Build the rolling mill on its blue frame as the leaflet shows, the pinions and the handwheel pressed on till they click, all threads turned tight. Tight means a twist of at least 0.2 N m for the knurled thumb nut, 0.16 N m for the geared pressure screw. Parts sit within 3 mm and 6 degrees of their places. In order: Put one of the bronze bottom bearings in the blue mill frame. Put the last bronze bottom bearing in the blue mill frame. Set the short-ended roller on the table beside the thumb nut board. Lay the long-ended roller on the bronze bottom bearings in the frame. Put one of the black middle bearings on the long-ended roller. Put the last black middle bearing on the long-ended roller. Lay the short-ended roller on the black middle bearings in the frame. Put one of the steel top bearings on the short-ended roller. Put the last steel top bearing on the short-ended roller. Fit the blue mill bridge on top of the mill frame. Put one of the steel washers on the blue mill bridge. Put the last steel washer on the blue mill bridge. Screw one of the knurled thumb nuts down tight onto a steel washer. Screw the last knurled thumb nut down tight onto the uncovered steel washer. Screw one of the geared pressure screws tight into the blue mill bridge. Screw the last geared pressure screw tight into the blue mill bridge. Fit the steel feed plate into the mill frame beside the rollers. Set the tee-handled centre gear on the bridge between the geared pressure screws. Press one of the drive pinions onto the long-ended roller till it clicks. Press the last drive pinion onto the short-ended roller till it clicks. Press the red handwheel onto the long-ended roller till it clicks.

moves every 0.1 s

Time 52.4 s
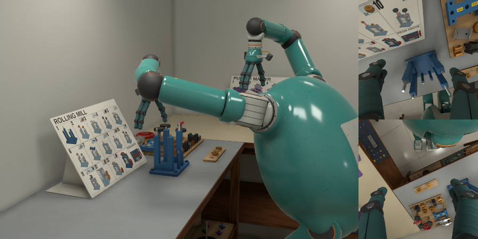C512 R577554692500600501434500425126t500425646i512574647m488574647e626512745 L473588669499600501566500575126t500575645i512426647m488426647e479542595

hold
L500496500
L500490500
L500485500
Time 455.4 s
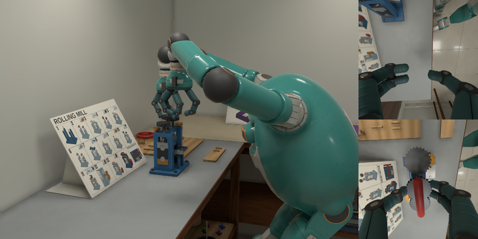C512 R488580663499600498595501468042t500470645i512530646m488530647e520531731 L501566598499600499591500458034t500526630i512475630m488475630e529533533

R500504500
R500504500
R500504500
R500505500
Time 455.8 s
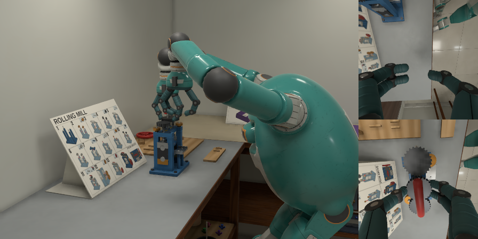C512 R489582663499600498595501468042t500470645i512530646m488530647e519532731 L501566598499600499591500458034t500526630i512475630m488475630e529533533

R500504500
R500504500
R499504500
R499505500
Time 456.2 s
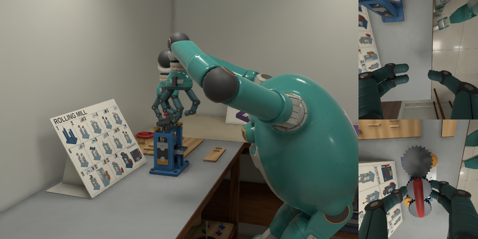C512 R488584663499600498595501468042t500470645i512530646m488530647e519533731 L501566598499600499591500458034t500526630i512475630m488475630e529533533

R500504500
R500499500
hold
hold
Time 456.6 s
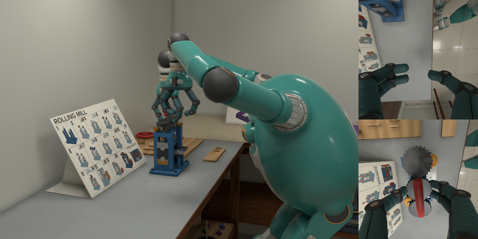C512 R488584663499600498595500468042t500470645i512530646m488530647e519533731 L501566598499600499591500458034t500526630i512475630m488475630e529533534

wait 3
Rt500511497i500491498m500491498
Rt500499500i500499500m500499500
Rt500498500i500501500m500502500
Rt500498500i500503500m500503500
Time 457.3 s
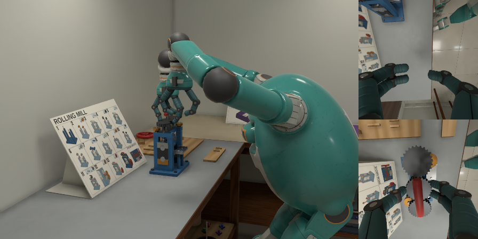C512 R489584663499600498595501468046t500468645i512531647m488531647e519533731 L501566598499600499591500458034t500526630i512475630m488475630e529533533

Rt500497500i500504500m500504500
R500501500
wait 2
Rt500499500m500501500
Rt500499500
R500501500
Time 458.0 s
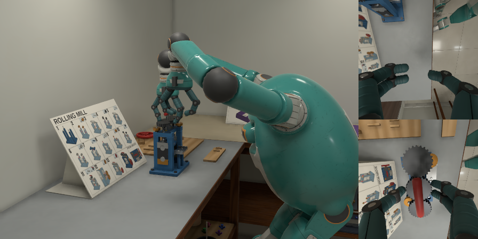C512 R489584663498600498595501468052t500465645i512534647m488534647e519533731 L501566598499600499591500458034t500526630i512475630m488475630e529533533

hold
hold
hold
R501490500
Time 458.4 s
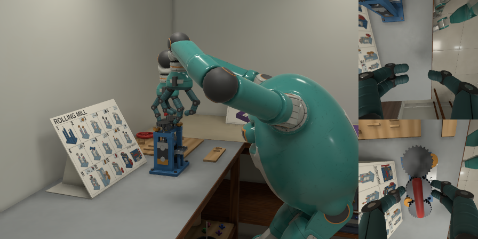C512 R489584663499600498595501468053t500465645i512534647m488535647e519533731 L501566598499600499591500458034t500526630i512475630m488475630e529533533

R500479501500501500500
R500466503500503500500
R500460507500505500500
R501469522500508500500
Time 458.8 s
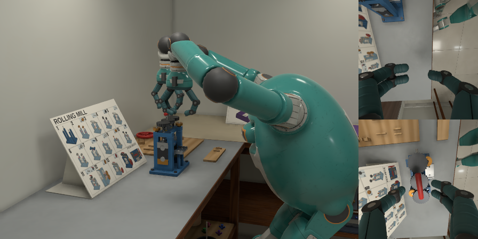C512 R489571664498600498593501464053t500465645i512534647m488535647e521527731 L501566598499600499591500458034t500526630i512475630m488475630e529533533

R502487537501511499500
R501506544501510500500
R501522544500508500500
R502529543500508500500
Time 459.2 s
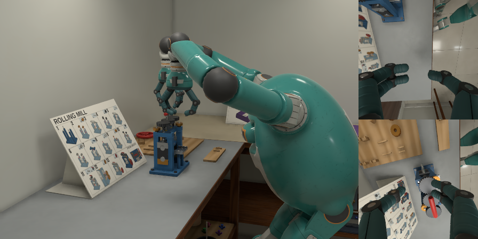C512 R489574684498600498586501449053t500465645i512534647m488535647e528529745 L501566598499600499591500458034t500526630i512475630m488475630e529533533

R502529543500507500500
R502529543501507499500e521512531
R502530543501507499500e522511528
R502529542500507500500e523511526
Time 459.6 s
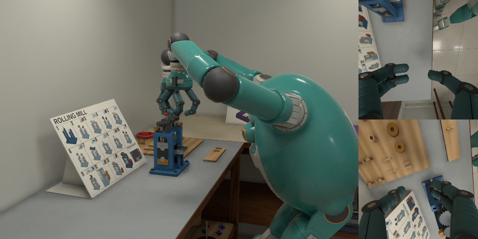C512 R490587703499600499580500440053t500465645i512534647m488535647e537535759 L501566598499600499591500458034t500526630i512475630m488475630e529533533

R502530542500507500500
R502529542500506500500
R502530542500506500500
R502531541501508500500
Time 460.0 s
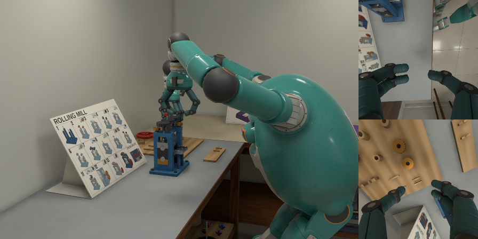C512 R490600722499600499574500433053t500465645i512534647m488535647e547541769 L501566598499600499591500458034t500526630i512475630m488475630e529533533

R502533538501509500500
R501536529500507500500
R501537520500505500500
R500530510500504500500
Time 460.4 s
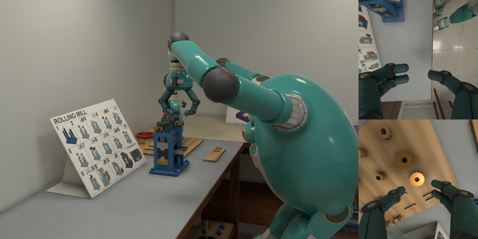C512 R491616734499600500567500425053t500465645i512534647m488535647e553546774 L501566598499600499591500458034t500526630i512475630m488475630e529533533

R500520504
R500510501500501501500
hold
hold
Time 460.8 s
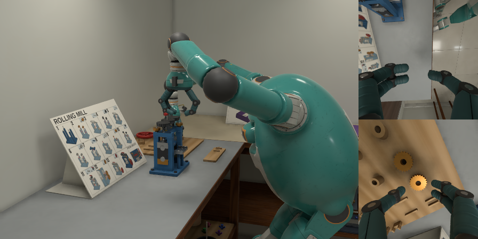C512 R491619734498600500565501424053t500465645i512534647m488535647e553547774 L501566598499600499591500458034t500526630i512475630m488475630e529533534

hold
hold
R500499499
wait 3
R499506500e497499498
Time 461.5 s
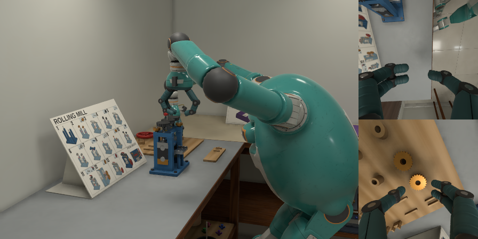C512 R491619734498600500565501424053t500465645i512534647m488535647e553547774 L501566598499600499591500458034t500526630i512475630m488475630e529533534

R499512500
R499516500
R499518500
R499514500
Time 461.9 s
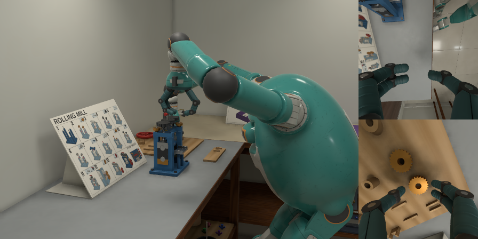C512 R490625734499600500566501424053t500465645i512534647m488535647e551549774 L501566598499600499591500458034t500526630i512475630m488475630e529533534

R500510500
R500505500
hold
hold
Rt500508500i500492500m500491500
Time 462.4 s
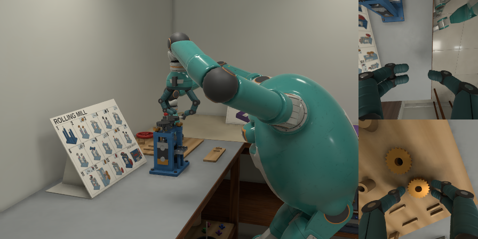C512 R490628734498600500566501424053t500465645i512534647m488535647e551550774 L501566598499600499591500458034t500526630i512475630m488475630e529533534

Rt500512500i500488500m500488500
Ri500488500m500488500
Rt500503499i500497499m500497499
Rt500513496i500491497m500491497
Rt500526489i500481493m500482493
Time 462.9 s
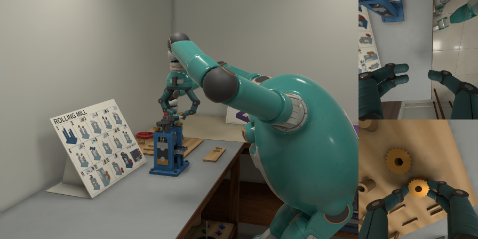C512 R490628734498600500566501424036t500473645i512526646m488525646e551550774 L501566598499600499591500458034t500526630i512475630m488475630e529533534

Rt500533485i500475491m500476491
Ri500475491m500476491
Rt500532485i500472490m500474490
hold
hold
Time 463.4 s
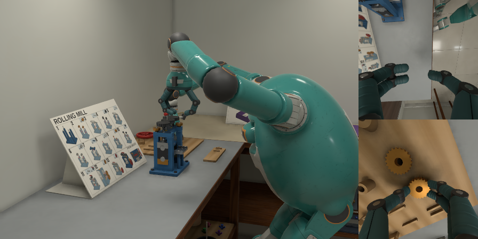C512 R490628734498600500566501424032t500476644i512525646m488524646e551550774 L501566598499600499591500458034t500526630i512475630m488475630e529533534

R500494500498503500500
R500488500496508501500
R501484498491516502500
R503484495486522502500
